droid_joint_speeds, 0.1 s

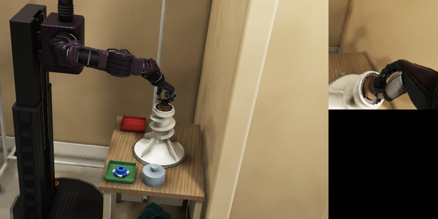R joints 104 39 -120 115 -126 46 -112, 501 -64 281, -1 0 -100, 90 44 -1, 29, tips 14 19 105, 21 61 105, 5 61 105, -8 34 49, -18 33 45. Torso joints 725. Base. Camera 472 -1764 1208, 2 87 -50, 99 4 10

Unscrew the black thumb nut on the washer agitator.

[-0.06, -0.67, 0.10, -0.08, 0.17, 1.64, 2.21, 0.53, -0.003, -0.029, 0.000, -0.003, 0.029, 0.001, 0.000, 0.029, -0.001, 0.000, 0.000, 0.009, 0.000, 0.000, 0.000, 0.002, 0.000, 0.000, 0.00]
